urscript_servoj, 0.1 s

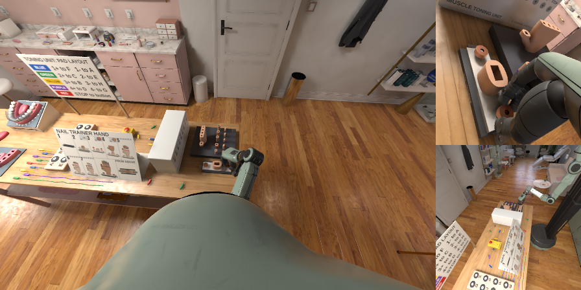R joints 30 4 103 33 -89 -59, 523 -113 899, 0 0 -100, 82 57 0, 18, tips 20 36 148, 31 72 150, 8 74 149, -14 51 68. Torso joints 752. Base. Head -6 55. Camera 102 -8 1722, 57 -6 -82, -10 -99 0
servoj([0.5153, 0.0755, 1.7943, 0.5745, -1.5556, -1.0339])
rq_move(215)
set_thumb([0.020, 0.036, 0.148])
set_index([0.031, 0.072, 0.150])
set_middle([0.008, 0.074, 0.149])
set_ring([-0.014, 0.051, 0.068])
set_torso([0.752])
set_base([0.000, 0.000, 0.0000])
set_head([-0.1037, 0.9598])

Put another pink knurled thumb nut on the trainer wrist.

servoj([0.5150, 0.0740, 1.7851, 0.5744, -1.5452, -1.0405])
rq_move(248)
set_thumb([0.021, 0.050, 0.145])
set_index([0.030, 0.065, 0.148])
set_middle([0.008, 0.068, 0.146])
set_ring([-0.014, 0.051, 0.067])
set_base([0.000, 0.000, -0.0001])
set_head([-0.1057, 0.9595])
